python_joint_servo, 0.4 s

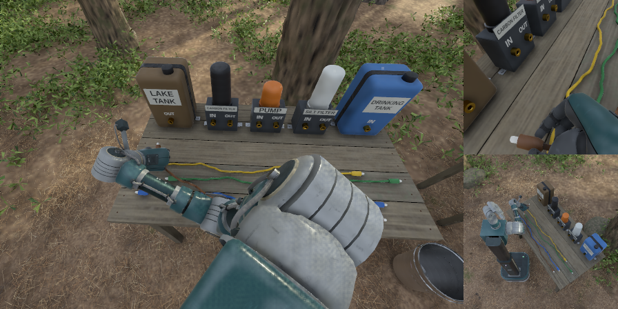R joints 21 -1 -15 95 -41 -112 150, 550 -208 897, 64 -29 -71, -64 -71 -30, 5, tips 14 33 124, 16 61 125, 6 45 63, -10 43 56, -22 42 51. Torso joints 752. Base. Head -53 56. Camera 96 -59 1461, 34 -45 -83, -80 -60 0
arm.servo_j([0.359, -0.024, -0.268, 1.657, -0.721, -1.957, 2.620])
arm.gripper.move(0.005)
arm.move_thumb(0.014, 0.033, 0.124)
arm.move_index(0.016, 0.061, 0.125)
arm.move_middle(0.006, 0.045, 0.063)
arm.move_ring(-0.010, 0.043, 0.056)
arm.move_little(-0.022, 0.042, 0.051)
torso.move(0.752)
base.move(0.000, 0.000, 0.000)
head.move(-0.924, 0.976)

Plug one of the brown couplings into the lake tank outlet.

arm.servo_j([0.534, -0.026, -0.140, 1.385, -0.663, -1.967, 2.823])
arm.gripper.move(0.000)
arm.move_thumb(0.016, 0.045, 0.120)
arm.move_index(0.018, 0.049, 0.121)
arm.move_ring(-0.011, 0.042, 0.056)
arm.move_little(-0.021, 0.041, 0.051)
